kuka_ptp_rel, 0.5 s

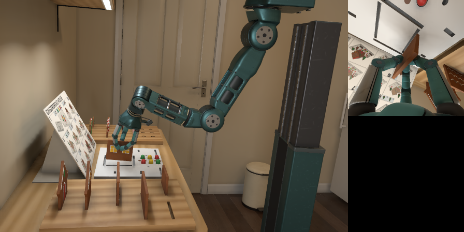R joints -8 19 93 -42 -91 -94, 562 -13 103, 32 0 -95, -16 99 -5, 5, tips 0 -15 153, 8 4 150, -7 4 152. Torso joints 788. Base. Camera 350 1161 513, 1 -97 -22, -100 -3 7

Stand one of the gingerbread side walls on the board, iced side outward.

PTP_REL {A1 -0.70, A2 -0.10, A3 -2.42, A4 -1.62, A5 1.29, A6 1.43}
GRIP(0.0)
SET_middle({middle_x 0.0, middle_y 0.0, middle_z -0.9})
